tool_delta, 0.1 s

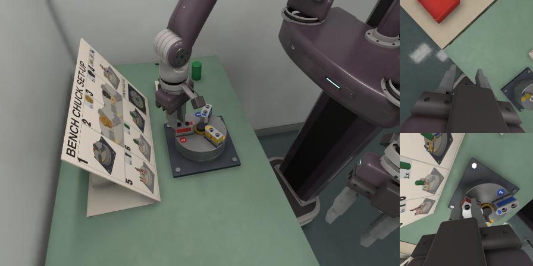R -48 497 453, 0 100 0, 61 0 79, 23. L 267 395 131, -22 94 -27, -78 -1 63, 48. Base. Camera 624, 3 77 63, 100 -4 0

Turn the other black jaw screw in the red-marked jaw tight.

R499496499500500448499 L500500500500500500500 B500500500
